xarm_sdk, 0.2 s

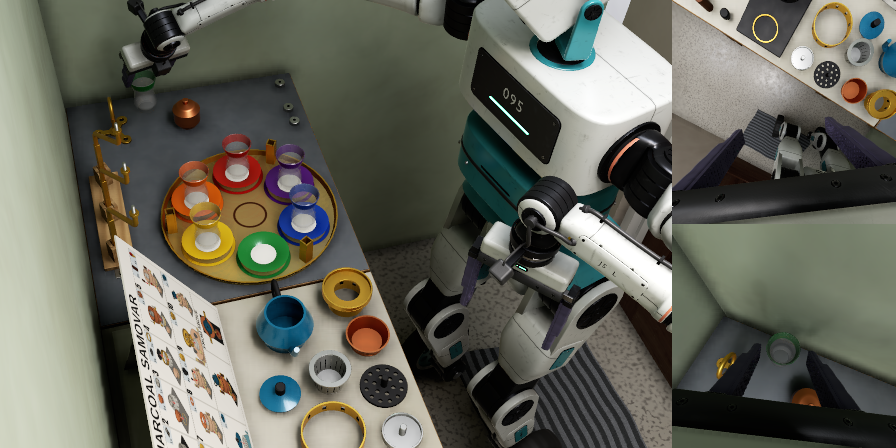R 511 -702 112, 2 -56 -83, -100 -3 0, 73. L 300 240 258, 0 0 -100, 43 -90 0, 128. Base. Camera 957 722 1352, -36 -53 -76, -86 51 5
right.set_servo_cartesian([511.5, -701.8, 111.8, -179.9, -34.3, -88.6])
right.set_gripper_position(483)
left.set_servo_cartesian([299.9, 240.4, 258.5, -179.9, 0.0, 25.7])
left.set_gripper_position(850)
base.move(0.0, 0.0, 0.0)

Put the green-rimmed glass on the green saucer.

right.set_servo_cartesian([512.1, -704.7, 107.8, -179.9, -34.3, -88.6])
